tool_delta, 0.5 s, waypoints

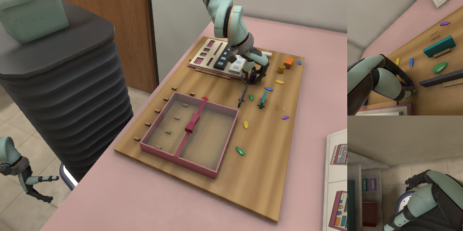R -427 704 312, 88 47 -3, -44 80 -41, 81, tips 13 -10 103, 18 89 104, 3 90 105. L 228 426 527, 0 100 0, -100 0 0, 5, tips 13 -27 104, 13 -51 105, 6 -37 60. Base. Camera 1255, -2 74 67, 100 2 0

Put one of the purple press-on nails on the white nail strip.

R500500500500500500500t500500500i500500500m500500500 L502518502500500524497t500498500i500502499m500500500 B500500500
